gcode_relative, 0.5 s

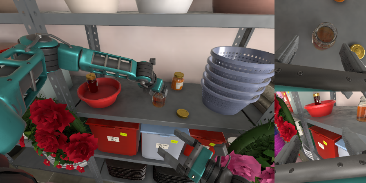R 401 83 959, 23 97 -1, 97 -23 1, 94. L 594 234 1015, 66 3 -75, 3 -100 -1, 94. Camera 116 46 1355, 71 43 -56, 52 -85 0

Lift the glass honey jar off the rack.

T2 G91 G1 X4.9 Y-6.3 Z-2.5 A0.2 B-0.4 C-1.6 S93.7
